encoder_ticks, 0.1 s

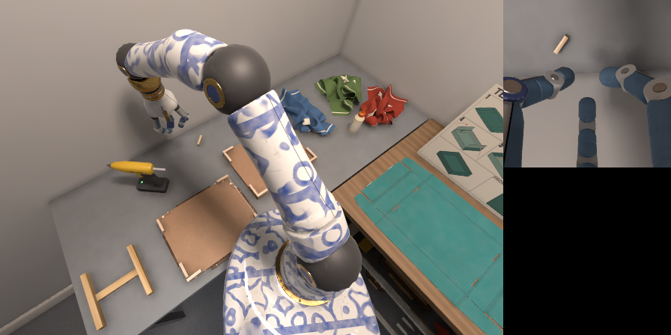R joints -30 44 16 73 -19 62 -32, 524 347 182, 12 -4 -99, 13 99 -3, 28, tips 0 -22 147, 19 11 147, -19 11 146. Torso joints 578. Base. Head -6 60. Camera 6 145 765, 49 -5 -87, -10 -100 0
1704,2544,2226,2882,1827,2753,1678,28,0,-22,147,19,11,147,-19,11,146,578,0,0,2048,1983,2734

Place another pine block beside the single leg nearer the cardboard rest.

1719,2608,2191,2878,1808,2673,1711,28,0,-22,147,19,11,146,-19,11,146,578,0,0,2048,1983,2733
